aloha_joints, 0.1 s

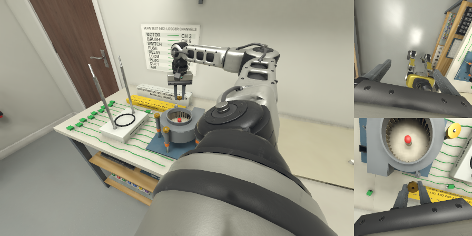R joints 60 101 -61 86 -84 90 -133, 294 -603 185, 0 0 -100, 87 50 0, 25. L joints 155 41 -110 105 -38 102 -119, 299 164 442, 0 0 -100, 0 -100 0, 110. Torso joints 407. Base. Head -66 38. Camera 75 -79 493, 32 -72 -61, -91 -41 0
[2.713, 0.712, -1.928, 1.838, -0.658, 1.786, -2.071, 1.00, 1.055, 1.770, -1.062, 1.509, -1.468, 1.576, -2.329, 0.23, 0.407, 0.000, 0.000, 0.000, -1.153, 0.662]

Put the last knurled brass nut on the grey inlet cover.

[2.713, 0.712, -1.928, 1.838, -0.658, 1.786, -2.071, 1.00, 1.048, 1.765, -1.066, 1.550, -1.469, 1.561, -2.285, 0.00, 0.407, 0.000, 0.000, 0.000, -1.152, 0.662]
